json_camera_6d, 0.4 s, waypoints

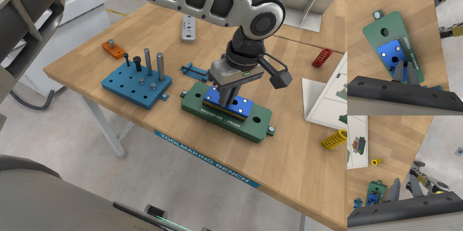R 365 71 182, 0 58 81, 8 81 -58, 27. L 136 -40 438, 0 58 81, -92 32 -23, 11. Base. Head 20 54. Camera 405, 0 -58 -81
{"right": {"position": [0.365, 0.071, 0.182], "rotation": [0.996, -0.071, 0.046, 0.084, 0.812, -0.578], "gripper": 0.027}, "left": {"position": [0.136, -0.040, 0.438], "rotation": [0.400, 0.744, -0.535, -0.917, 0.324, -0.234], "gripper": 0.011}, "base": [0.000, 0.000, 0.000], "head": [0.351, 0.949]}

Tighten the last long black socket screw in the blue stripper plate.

{"right": {"position": [0.365, 0.070, 0.182], "rotation": [0.996, -0.071, 0.045, 0.084, 0.812, -0.578], "gripper": 0.027}, "left": {"position": [0.136, -0.040, 0.438], "rotation": [-0.451, 0.725, -0.521, -0.892, -0.367, 0.262], "gripper": 0.000}, "base": [0.000, 0.000, 0.000], "head": [0.351, 0.949]}
